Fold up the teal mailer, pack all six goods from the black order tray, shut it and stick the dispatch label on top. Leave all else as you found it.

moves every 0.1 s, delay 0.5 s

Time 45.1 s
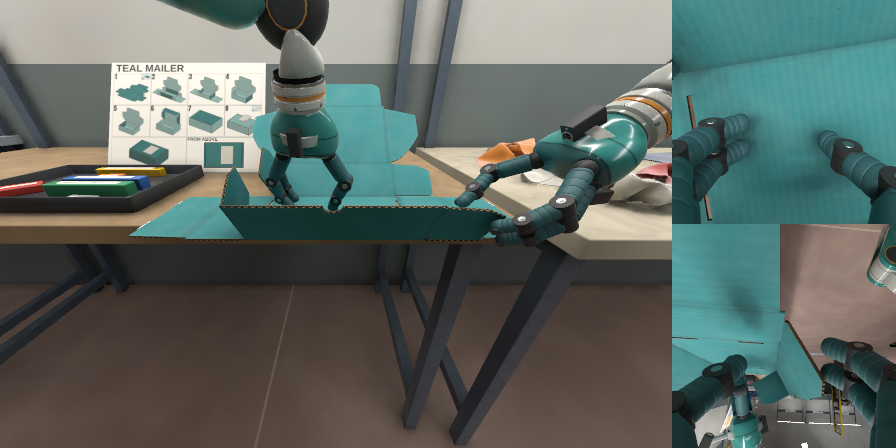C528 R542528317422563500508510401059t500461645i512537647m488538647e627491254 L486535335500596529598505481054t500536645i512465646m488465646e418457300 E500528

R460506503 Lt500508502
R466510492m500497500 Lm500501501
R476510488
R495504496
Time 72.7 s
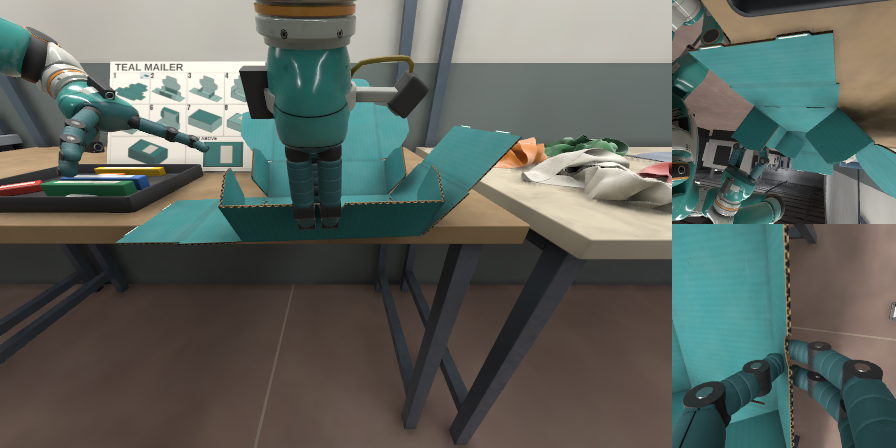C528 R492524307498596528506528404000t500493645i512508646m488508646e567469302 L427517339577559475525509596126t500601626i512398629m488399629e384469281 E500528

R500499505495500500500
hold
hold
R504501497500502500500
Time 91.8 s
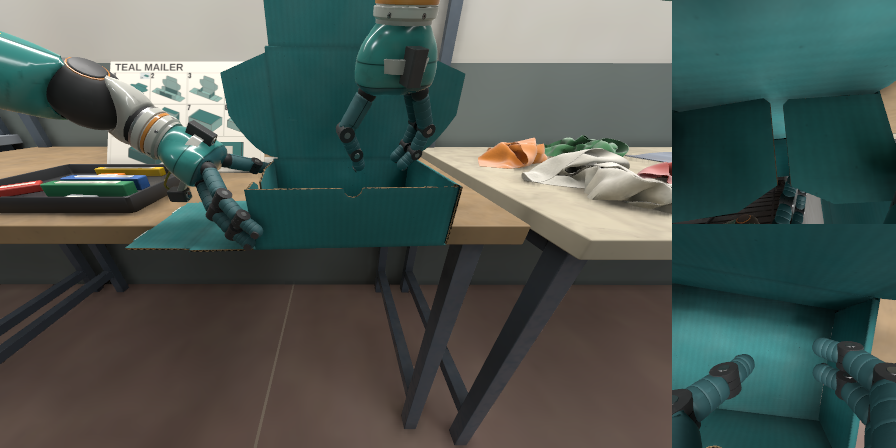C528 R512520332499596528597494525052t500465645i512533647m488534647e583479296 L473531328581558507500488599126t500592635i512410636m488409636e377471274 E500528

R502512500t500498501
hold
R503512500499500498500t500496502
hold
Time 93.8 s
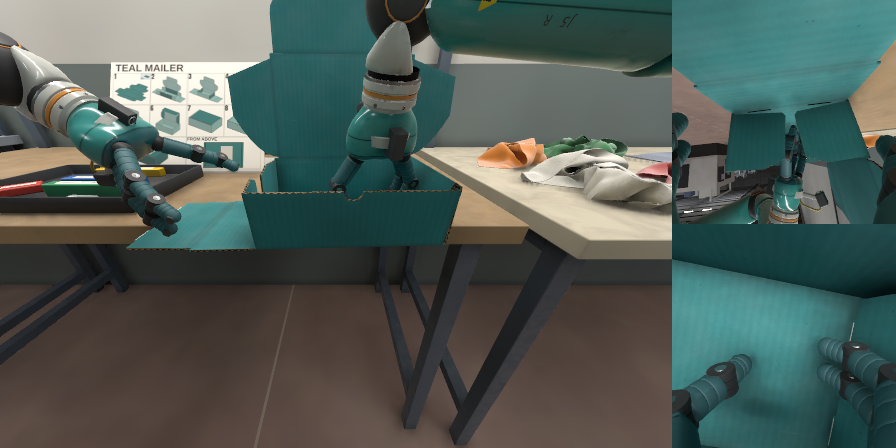C528 R511534333496596528596497526053t500465646i512535647m488535647e584485295 L447522324580560504511479597126t500579643i512421644m488421643e367463260 E500528

Rm500503501 L487507492522514502500t500490500i500512500m500512500
Rt500490502 L489509491522514502500t500490500i500513500m500512500
R501512500 L490509491522514502500t500491500i500513500m500512500
Rm500504501 L489509491522513502500t500492500i500512500m500512500
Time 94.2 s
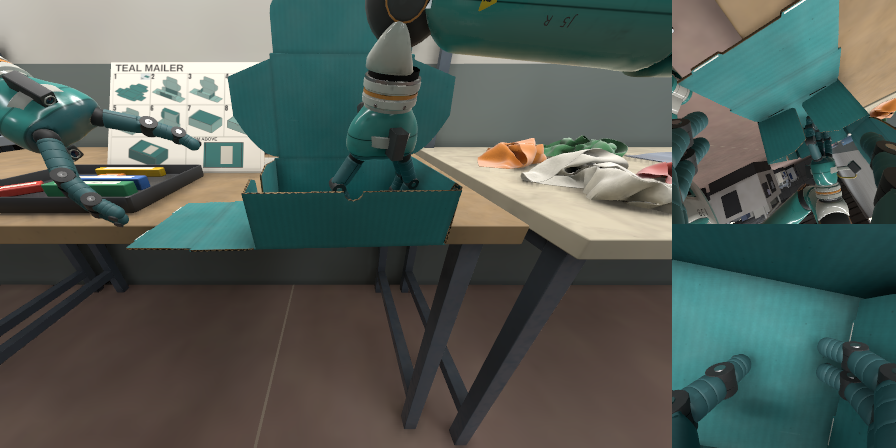C528 R511534333496596528596496526053t500464645i512535647m488534646e584485295 L435518320580560506531451581118t500571646i512436647m488435647e363460252 E500528

L489509490522513501500t500492500i500513500m500512500e498494489
L489509491521513501500t500491499i500512500m500512500e498494491
Rt500489501m500505500 L490509491520513502500t500490499i500512500m500512500
L492508493517511502500t500490500i500512500m500512500
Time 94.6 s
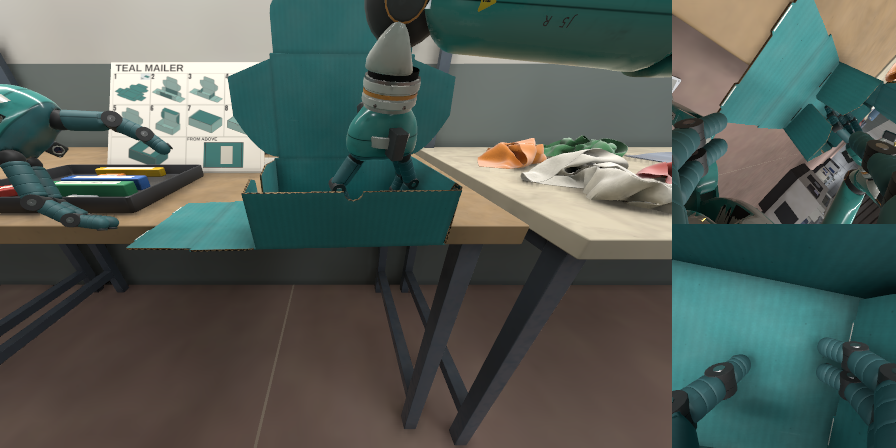C528 R511534333496596528596496526053t500464645i512535647m488534647e584485295 L430521316579560510547429552092t500560646i512451646m488449646e361459246 E500528

L494505496513508501500t500490500i500512500m500512500
L497504498507504500500t500490500i500512500m500512500
L499502500t500488500i500512500m500512500
Rm500506501 Lt500488500i500505500m500511500
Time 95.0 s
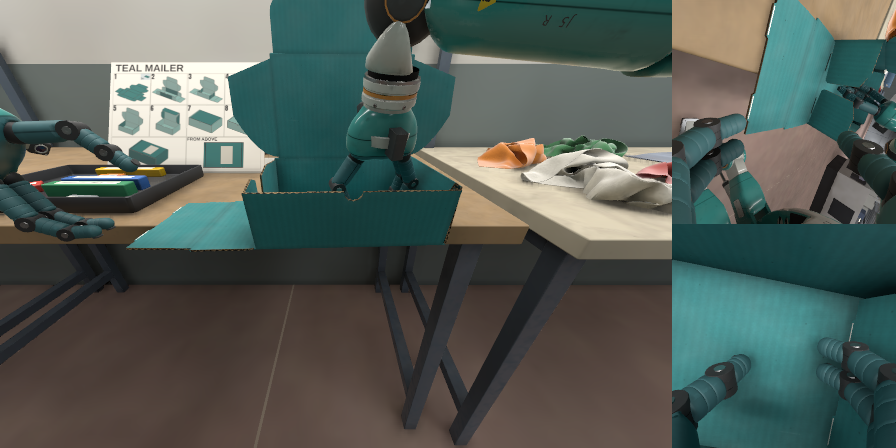C528 R511533333496596528596496526053t500464645i512535647m488534647e584485295 L425524312580558513555419522072t500551645i512463646m488461647e360456242 E500528

Lt500488500i500505500m500505500
Lt500488500i500503500m500505500
Rt500489502 Lt500488500i500503500
Rm500507501 Lt500499500
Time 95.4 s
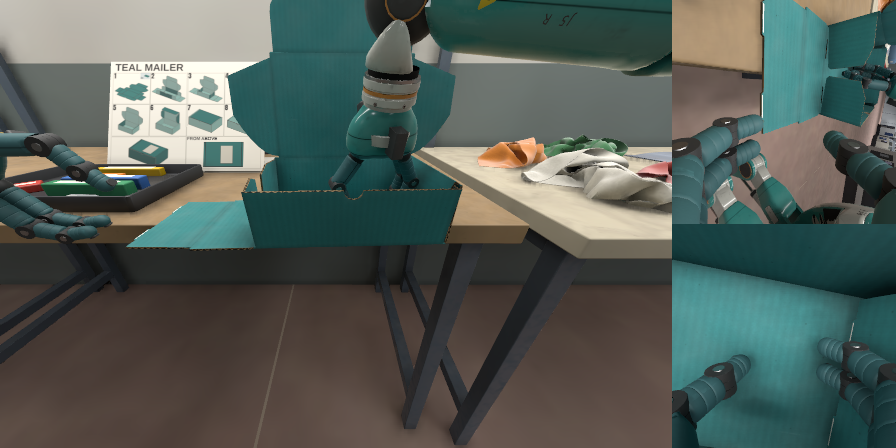C528 R511533333496596528596496526053t500464645i512535647m488534646e584485295 L423526310581557515557418503046t500539645i512477647m488475647e360456240 E500528

L499501502t500491497i500509497m500509497
Lt500495500i500501500m500501500
L500501502t500489497i500506498m500506498
Lt500502501i500496501m500496501
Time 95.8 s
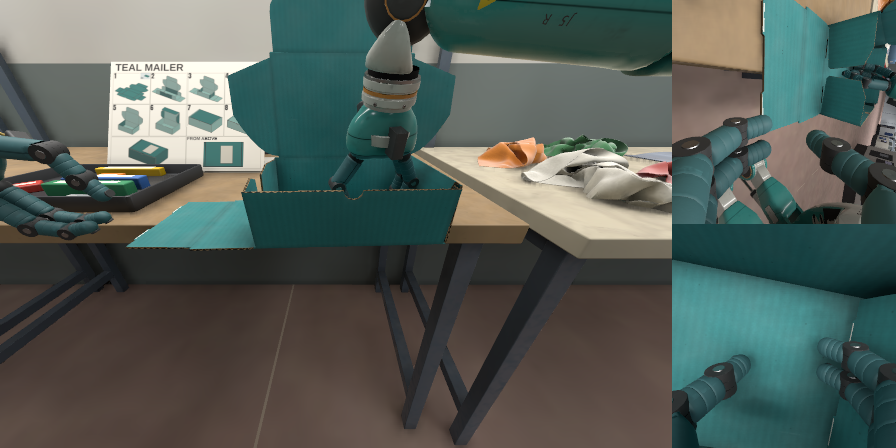C528 R511533333496596528596496526053t500464645i512535647m488534647e584485295 L423526310581557515557418503023t500523645i512483647m488483647e360456240 E500528

Lt500501501i500497501
L501506502
Rm500507500 L504517502
L508527502
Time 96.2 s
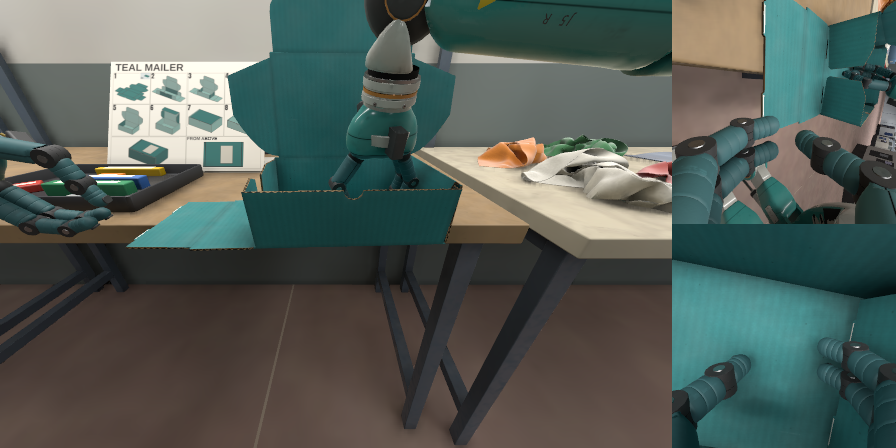C528 R511533333496596528596496526053t500464645i512535647m488535647e584485295 L423526310581557515557418503011t500516644i512488646m488488646e360456240 E500528

L512528502
L517523502
L522512502
L522499502
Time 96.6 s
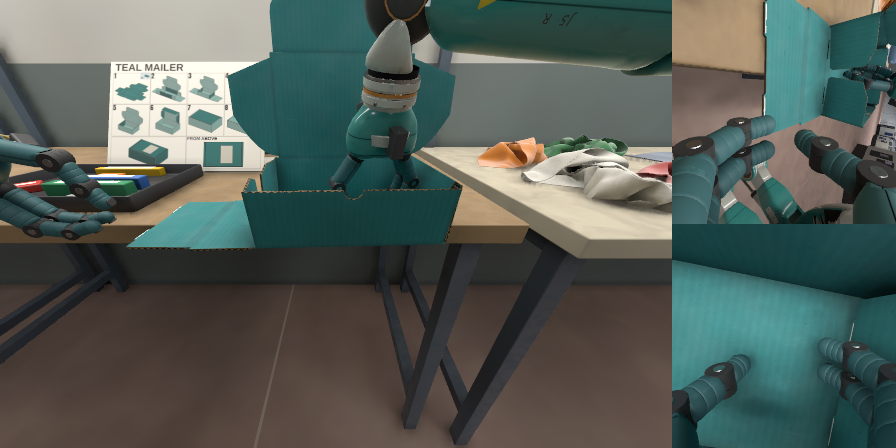C528 R511533333496596528596496526054t500464645i512535647m488535647e584485295 L424529311581557515557418503015t500517645i512485646m488485646e360458241 E500528

Rm500504500 L515484503
L510471505501500500500
L509461508502498500500
Rm500503500 L513456513502497500500
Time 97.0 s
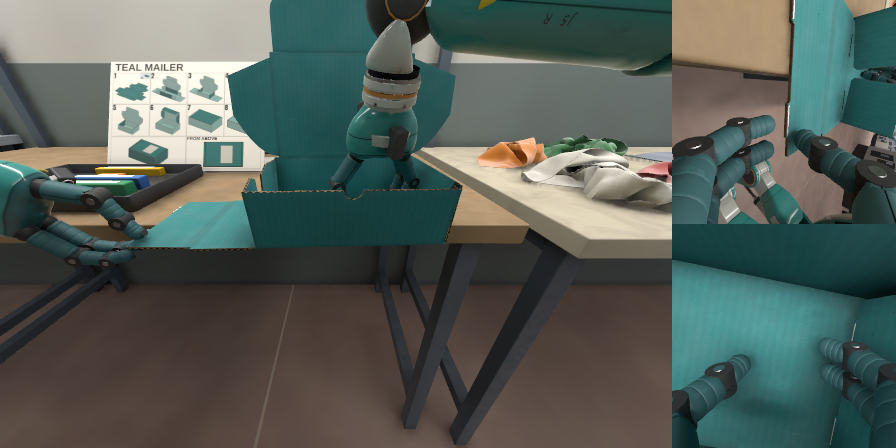C528 R511533333496596528596496526054t500464645i512535647m488537647e584485295 L430538311581557515557418503015t500517645i512485646m488485646e360465244 E500528

L520455519503496499500
L526459524503495498500
L533465526504495497500e505497516
Rm500502501 L539470526504494496500
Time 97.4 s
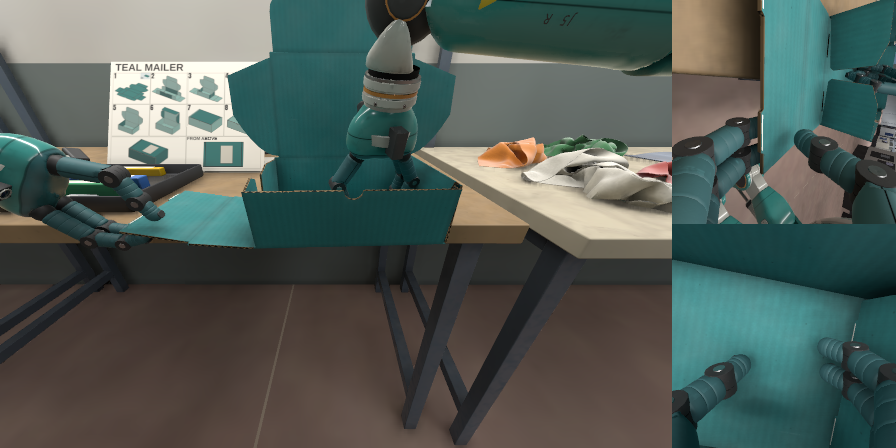C528 R511533333496596528596496526054t500464645i512535647m488537647e584485295 L437527313580557516557418503016t500517645i512484647m488484646e361460244 E500528

L543478525504494495500m500502500
Rt500490502 L546487524504494494500
Rt500490501m500502500 L549495523504493492500
Rm500501500 L546503521504493492500
